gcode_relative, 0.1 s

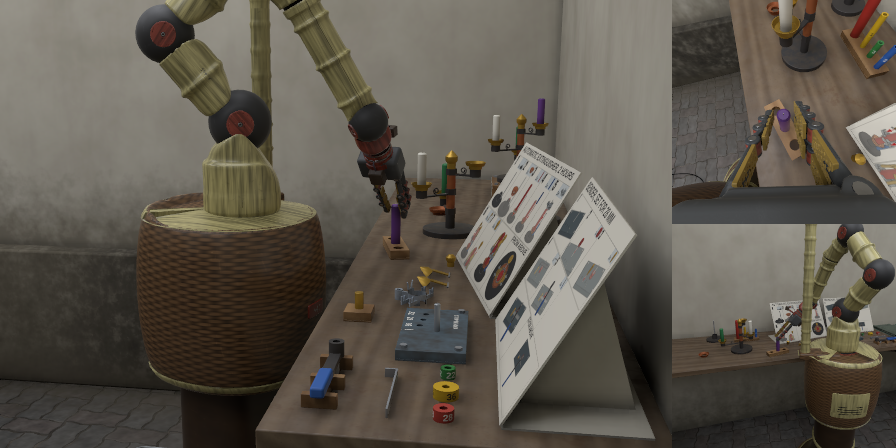R 244 325 115, -4 65 -76, 100 5 -1, 32. Camera 945 -1457 499, -42 88 -22, 90 43 -1

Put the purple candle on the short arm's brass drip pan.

G91 G1 X0.0 Y0.0 Z0.0 A0.0 B0.0 C0.0 S0.0
